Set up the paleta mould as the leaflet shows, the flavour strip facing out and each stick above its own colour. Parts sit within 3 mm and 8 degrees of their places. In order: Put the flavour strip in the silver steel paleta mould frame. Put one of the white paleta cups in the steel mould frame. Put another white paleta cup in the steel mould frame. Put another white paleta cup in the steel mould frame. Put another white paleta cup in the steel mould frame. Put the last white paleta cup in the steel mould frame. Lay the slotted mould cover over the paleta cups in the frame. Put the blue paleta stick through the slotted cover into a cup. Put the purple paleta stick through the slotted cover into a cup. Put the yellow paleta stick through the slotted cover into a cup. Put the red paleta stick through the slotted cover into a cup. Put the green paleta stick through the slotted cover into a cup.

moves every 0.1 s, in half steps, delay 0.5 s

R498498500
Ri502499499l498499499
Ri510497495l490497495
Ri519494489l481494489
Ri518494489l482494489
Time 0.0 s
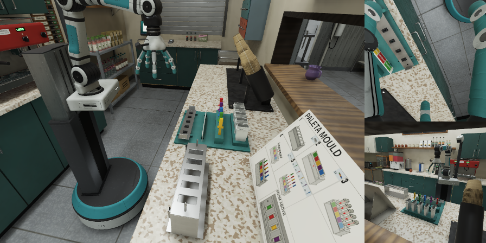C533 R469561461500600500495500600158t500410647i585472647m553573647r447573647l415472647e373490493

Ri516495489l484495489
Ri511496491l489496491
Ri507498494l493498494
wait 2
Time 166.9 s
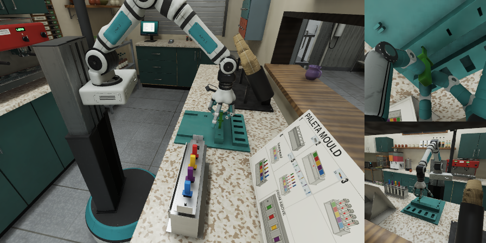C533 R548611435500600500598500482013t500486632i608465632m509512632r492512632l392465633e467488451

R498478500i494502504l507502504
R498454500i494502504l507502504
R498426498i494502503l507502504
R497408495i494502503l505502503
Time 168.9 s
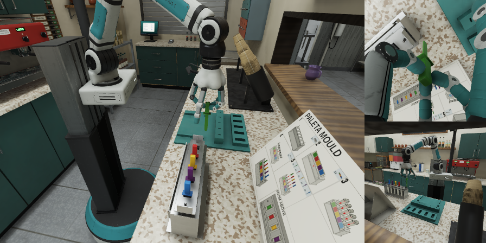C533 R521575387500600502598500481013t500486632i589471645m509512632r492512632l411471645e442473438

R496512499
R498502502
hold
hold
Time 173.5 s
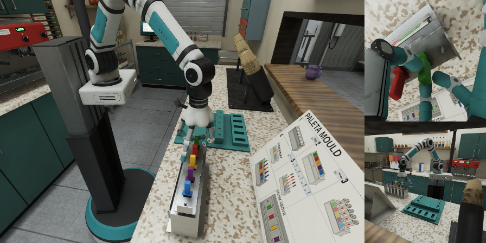C533 R514601374501600500599499484021t500481632i604466636m510515632r489515633l395466636e448481427

R475416506
R458426507l498499498
R441442510
R435458511
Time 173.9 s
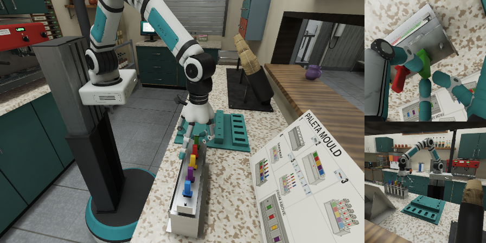C533 R513594374501600500599499484021t500481633i612464630m510515632r489515633l389464631e445477430

R435470511
R441478510
R458484509
R473490505
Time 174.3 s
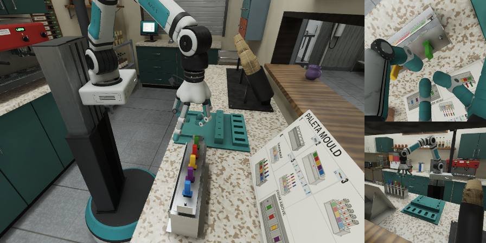C533 R507577375501600500599499484022t500481633i612463629m511515632r489515633l387463629e435470437

R487496502
hold
hold
hold
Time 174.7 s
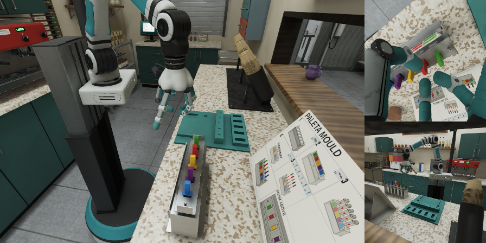C533 R494571377502600500599498484022t500481633i612463629m511516632r489515633l387463629e426466443

R498498502
hold
hold
hold
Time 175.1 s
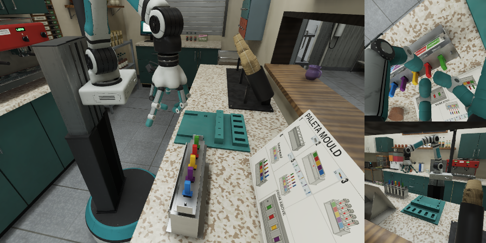C533 R491571378501600500599499484022t500481633i612463629m511516632r489515633l387463629e425466443

hold
hold
hold
hold
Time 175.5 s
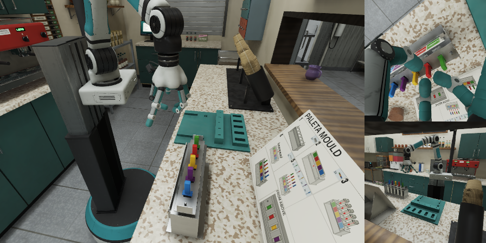C533 R491571378501600500599499484022t500481633i612463629m511516632r489515633l387463629e425466443

hold
hold
hold
hold
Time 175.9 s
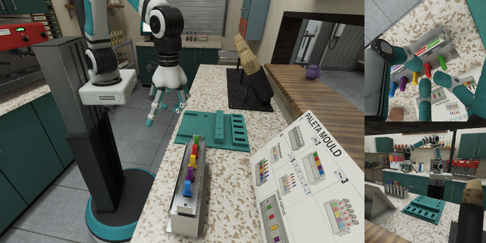C533 R491571378501600500599499484022t500481633i612463629m511516632r489515633l387463629e425466443

done
